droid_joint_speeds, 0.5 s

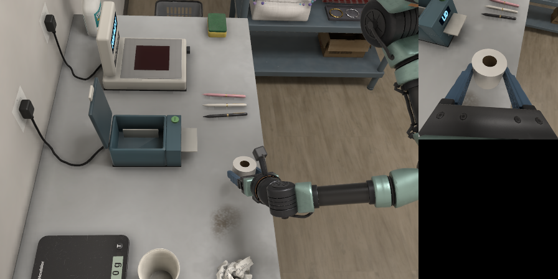R joints -66 67 118 105 74 63 94, 311 -103 84, -34 -60 -73, -84 55 -6, 59. Torso joints 781. Camera 792 158 1008, -44 -35 -83, -68 73 5

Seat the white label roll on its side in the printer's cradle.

[0.91, 0.37, -0.28, 0.44, 0.97, -0.06, -1.60, 0.39, 0.001]
